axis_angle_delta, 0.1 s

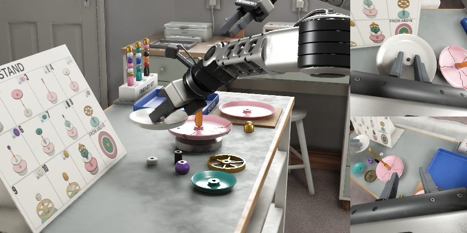R 505 -296 270, 64 42 -64, 55 -83 0, 46. L 609 100 140, 68 -35 -64, -46 -89 0, 23. Base. Camera 352 1195 484, 19 -94 -30, -98 -20 0

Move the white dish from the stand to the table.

right position: 0.0 0.0 0.0
left position: 0.9 3.7 -3.4; rotation: 0.00 0.00 1.00 3.0; gripper: 1.2
base: 0.0 0.0 0.0
